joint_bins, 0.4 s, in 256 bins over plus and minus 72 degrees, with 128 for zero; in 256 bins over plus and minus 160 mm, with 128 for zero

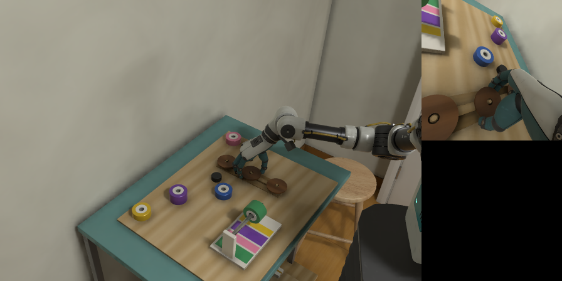R joints 2 46 97 60 -61 -22, 447 -422 32, 0 0 -100, 91 41 0, 62, tips 15 8 124, 24 84 125, 6 85 125, -10 40 65, -21 39 58. Torso joints 386. Base. Camera 367 663 1021, 16 -77 -62, -98 -21 2

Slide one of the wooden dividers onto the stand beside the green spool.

128 129 129 129 128 129 122 128 130 127 128 126 128 128 126 128 128 128 125 128 128 126 128 128 128 128
